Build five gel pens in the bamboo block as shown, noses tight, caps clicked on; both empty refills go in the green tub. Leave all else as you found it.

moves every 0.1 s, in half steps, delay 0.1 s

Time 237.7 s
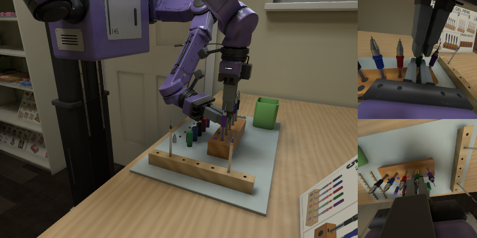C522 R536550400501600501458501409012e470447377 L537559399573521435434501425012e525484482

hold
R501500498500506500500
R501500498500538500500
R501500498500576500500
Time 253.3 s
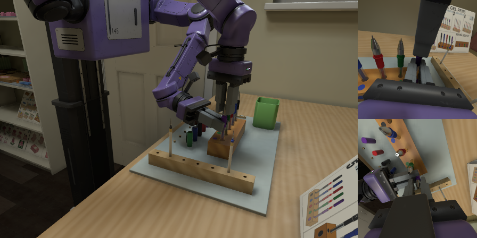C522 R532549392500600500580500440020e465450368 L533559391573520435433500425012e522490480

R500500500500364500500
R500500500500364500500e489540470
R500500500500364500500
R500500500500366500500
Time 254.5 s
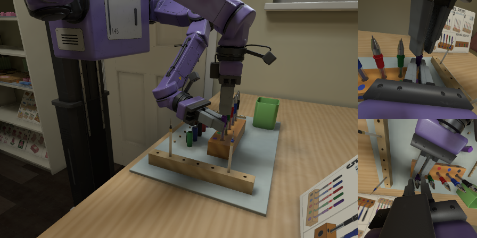C522 R532549392500600500512500599020e461467356 L533559391573520435433500425012e522490480

hold
hold
R500500500500500500480
hold
hold
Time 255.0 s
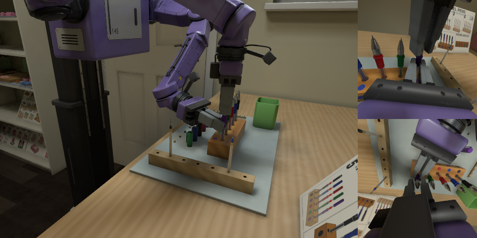C522 R532549392500600500512500599015e461467357 L533559391573520435433500425012e522490480

hold
R500500500500506500500
R500500500500542500500e500494503
R500500500500588500500
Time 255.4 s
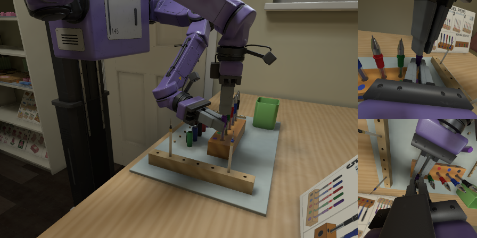C522 R532549392500600500514500599011e461467357 L533559391573520435433500425012e522490480

R500500500500622500500e506476512
R499500502497634500500
R499500502499634502500
R499500502499636502500e508462523
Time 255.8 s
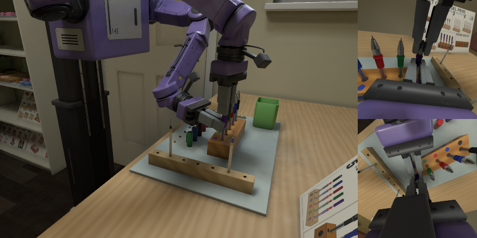C522 R532549392500600500575500566011e461463358 L533559391573520435433500425012e522490480

R500500500500636500500
R500500500499636502500
R500500500500636500500e511462530
R500500500499636502500
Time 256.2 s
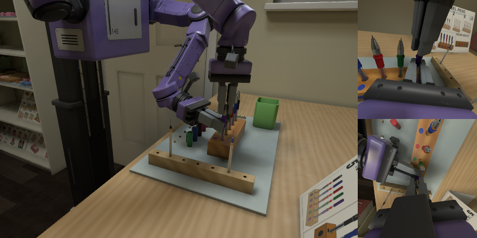C522 R532549392500600500599500488011e463456363 L533559391573520435433500425012e522490480

R499500502500636500500
R499500502499636502500e513462541
R499500502500636500500
R499500502500636500500
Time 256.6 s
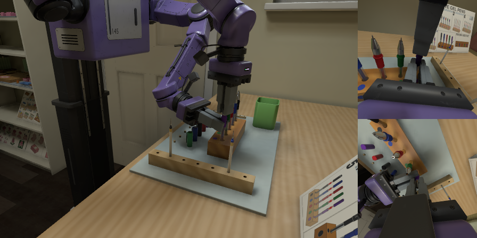C522 R532549392500600500558500418011e465448369 L533559391573520435433500425012e522490480

R499500502500634500500
R499500502500634500500e513470551
R499500502502636501500
R499500502502636501500
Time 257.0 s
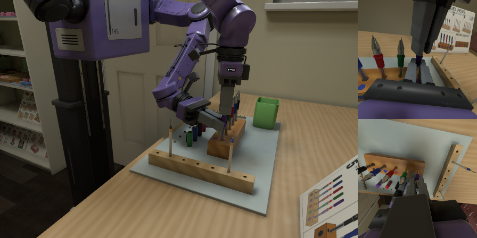C522 R532549392501600500479500402011e467442378 L533559391573520435433500425012e522490480

R499500502502636501500
R499500502499634502500
R499500502499636502500e514484559
R499500502500636500500
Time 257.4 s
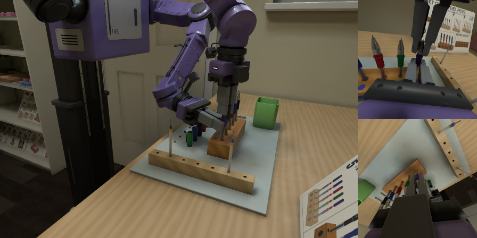C522 R532549391500600500413500450011e470438388 L533559391573520435433500425012e522490480

R499500502500636500500
R499500502500632500500
R499500502499614502500
R500500503500588500510
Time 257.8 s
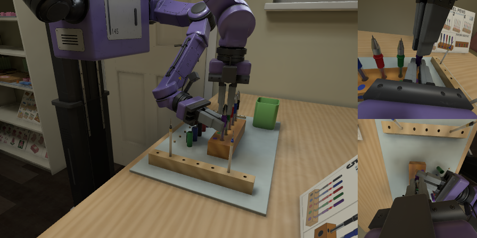C522 R532549391500600500405500531011e472436399 L533559391573520435433500425012e522490480

R500500503500554500509
hold
R498500499
R498500499500494500500e499500492
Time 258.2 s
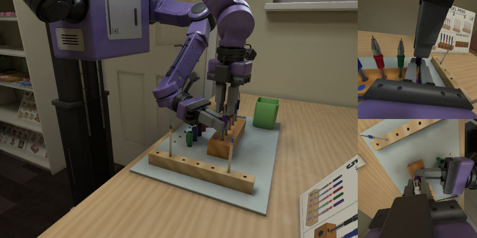C522 R532549392500600500420500559020e473436404 L533559391573520435433500425012e522490480

R500500500500456500500e496500475
R500500500500412500500
R500500500500378500500
R500500500500366500500
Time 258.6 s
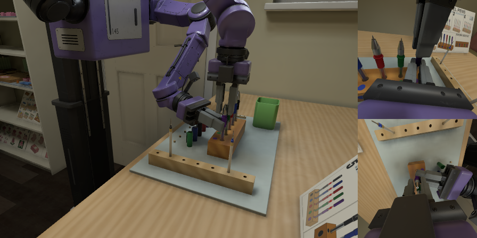C522 R532549392500600500405500531020e472436401 L533559391573520435433500425012e522490480

R500500500500364500500e488510437
R500500500500364500500
R500500500500366500500
R500500500500366500500
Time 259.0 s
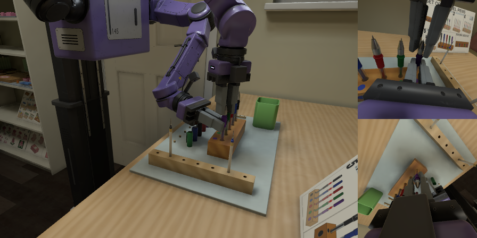C522 R532549392500600500413500450020e470437391 L533559391573520435433500425012e522490480

R500498500500366500500e485524438
R499500502500364500500
R500500500500364500500
R500500500500364500500
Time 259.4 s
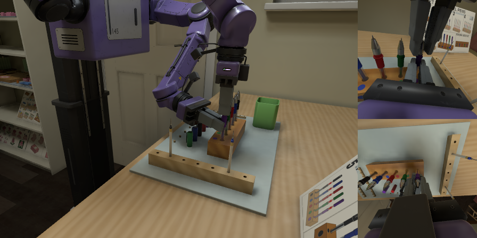C522 R532549392500600500478500402020e468441380 L533559391573520435433500425012e522490480

R500500500500366500500e487538446
R500500500502366501500
R500500500500364500500
R500500500500364500500
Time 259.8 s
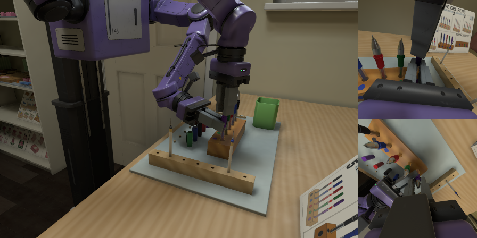C522 R532549392500600500558500418020e466447371 L533559391573520435433500425012e522490480

R499500502500364500500e488540462
R499500502500366500500
R500500500500364500500
R500500500500364500500e491540471
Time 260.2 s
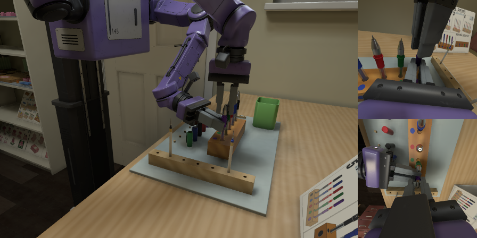C522 R532549392500600500599500488020e464454364 L533559391573520435433500425012e522490480

R500500500500364500500
R500500500500366500500
R500500500500364500500e492538480
R500500500500366500500
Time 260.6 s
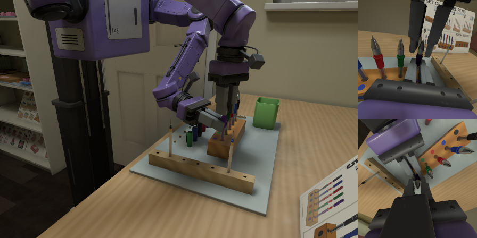C522 R532549392500600500576500565020e462461359 L533559391573520435433500425012e522490480

R500500500502386501500
R500500500500410500500
R500500500500446500500
hold
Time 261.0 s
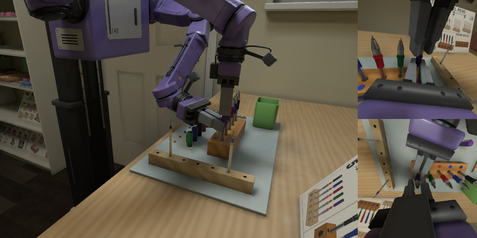C522 R532549392500600500518500598020e461466357 L533559390573520435433500425012e522490480

hold
hold
R500500500500500500480
hold
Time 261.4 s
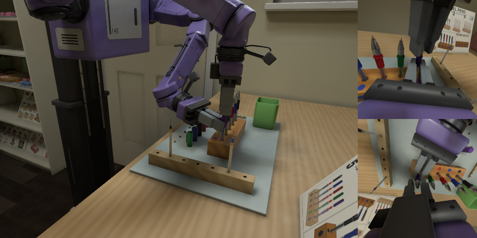C522 R532549391500600500512501599020e461467357 L533559391573520435433500425012e522490480

hold
R499500502
R499500502500506500500
R499500502500542500500e499494502
R500500500500588500500
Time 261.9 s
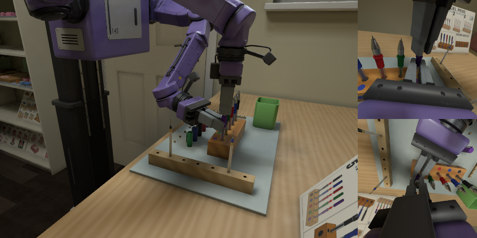C522 R532549392500600499513501599012e461467357 L533559391573520435433500425012e522490480

R500500500500622500500e505476511
R500500500500634500500
R499500502500636500500
R499500502500636500500e508466520
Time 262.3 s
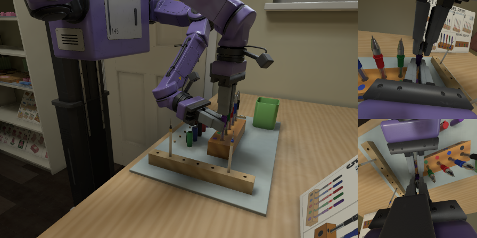C522 R532549391500600500568500573012e462463358 L533559391573520435433500425012e522490480

R499500502500636500500
R500500500500636500500
R500500500500636500500
R500500500500636500500e511462533
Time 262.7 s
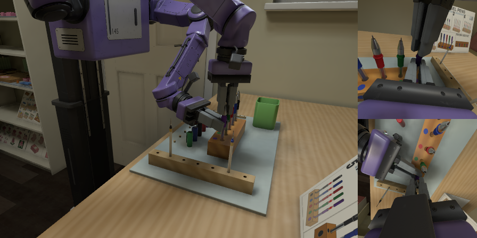C522 R532549392500600500600500498012e463456362 L533559391573520435433500425012e522490480

R499500502499636502500
R499500502499636502500
R499500502499634502500e513462544
R499500502500634500500
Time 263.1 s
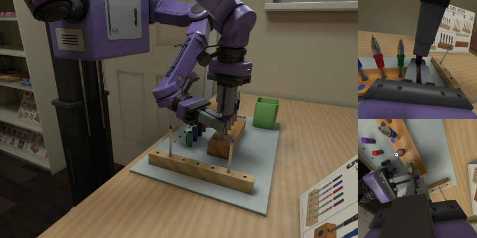C522 R532550392500600500566500425012e465449369 L533559391573520435433500425012e522490480

R499500502500636500500
R500500500500636500500e513468551
R499500502499636502500
R499500502499636502500
